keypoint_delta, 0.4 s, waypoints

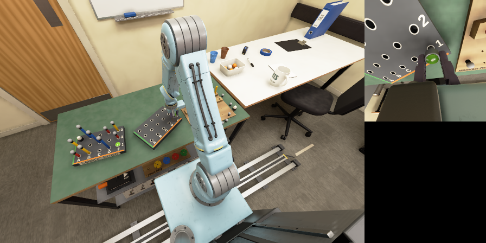R -61 635 499, 0 100 1, 90 0 44, 26. Camera 698, 0 81 58, 100 0 0

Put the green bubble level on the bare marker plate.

R500504500523499512476500489
